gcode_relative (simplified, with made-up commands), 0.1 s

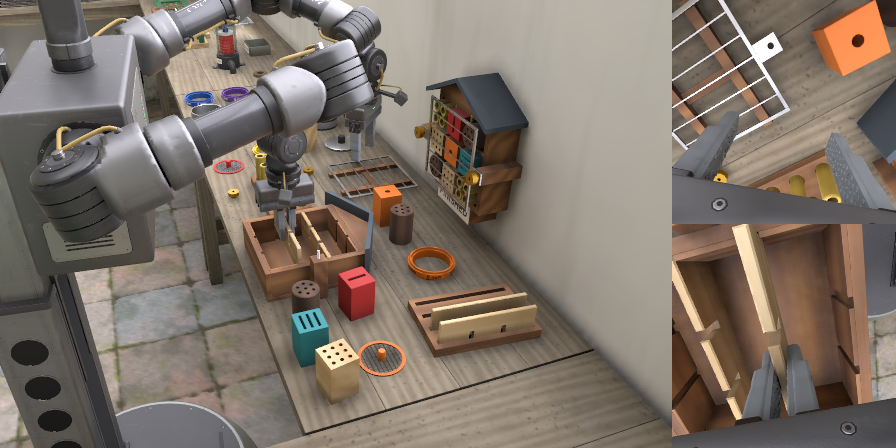R 376 41 885, 0 0 -100, -99 -11 0, 7. L 599 263 948, 0 0 -100, -61 -79 0, 76. Base. Camera 231 -1013 1585, 19 82 -54, 97 -23 0

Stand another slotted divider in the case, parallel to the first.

T1 G91 G1 X-0.1 Y-0.4 Z-9.9 A0.0 B0.0 C0.0 S0.0
